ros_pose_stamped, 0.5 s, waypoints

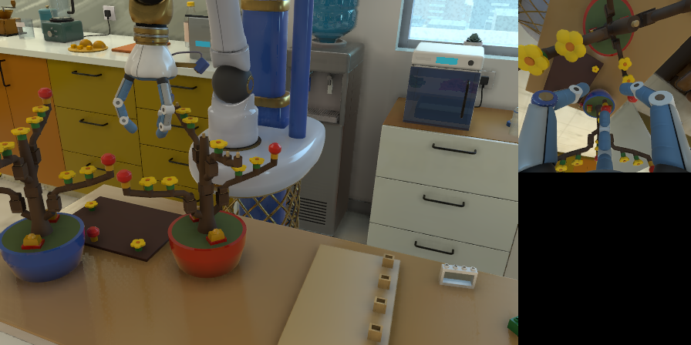R 507 51 289, 11 -1 -99, 99 7 11, 51, tips 0 -34 146, 29 17 146, -29 17 146. Base. Camera 1198 559 585, -84 -35 -42, -39 92 1
pose: {position: {x: 0.5065, y: 0.0505, z: 0.2886}, orientation: {x: 0.683, y: 0.729, z: 0.034, w: 0.046}}
gripper: {position: 0.0515}
thumb: {thumb_x: 0.0000, thumb_y: -0.0340, thumb_z: 0.1462}
index: {index_x: 0.0289, index_y: 0.0169, index_z: 0.1464}
middle: {middle_x: -0.0292, middle_y: 0.0170, middle_z: 0.1460}
base: {forward: 0.0000, left: 0.0000, turn_left: 0.000}

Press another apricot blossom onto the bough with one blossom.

pose: {position: {x: 0.4653, y: -0.0985, z: 0.1788}, orientation: {x: 0.840, y: 0.540, z: 0.023, w: 0.043}}
gripper: {position: 0.0518}
thumb: {thumb_x: 0.0000, thumb_y: -0.0337, thumb_z: 0.1460}
index: {index_x: 0.0290, index_y: 0.0169, index_z: 0.1464}
middle: {middle_x: -0.0293, middle_y: 0.0170, middle_z: 0.1459}
